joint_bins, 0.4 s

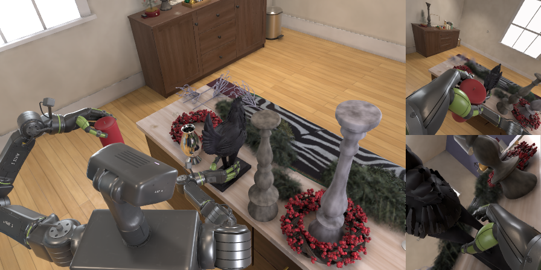R joints 43 -7 -51 44 122 103 11, 617 -176 99, 89 -45 -1, -45 -89 -1, 77, tips 15 2 126, 21 93 126, 4 96 125, -12 98 122, -28 98 105. L joints 83 73 -38 116 -69 68 -113, 400 194 481, -4 -82 -57, -100 5 0, 63, tips 15 -15 125, 20 -92 125, 4 -94 125, -13 -94 122, -28 -88 109. Torso joints 424. Camera -369 -259 1110, 75 13 -65, 9 -99 -10

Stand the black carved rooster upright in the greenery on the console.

148 123 117 92 149 115 144 231 128 123 127 128 130 127 128 128 128 128 128 128 128 128 128 128 128 128 128 128 128 128 128 128 128 128 128 128 128 128 128 128 128 128 128 128 128 128 128
